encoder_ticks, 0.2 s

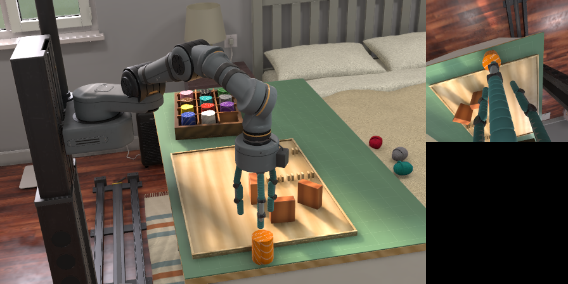R joints 24 38 57 50 -26 88 -25, 427 -498 110, -1 2 -100, -89 -45 0, 70. Torso joints 799. Base. Camera 158 -1614 861, 14 89 -44, 98 -18 -5
2325,2484,2702,2616,1754,3048,1765,70,799,0,0,2048

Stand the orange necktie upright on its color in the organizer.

2419,2379,2754,2517,1734,3099,1762,70,799,0,0,2048
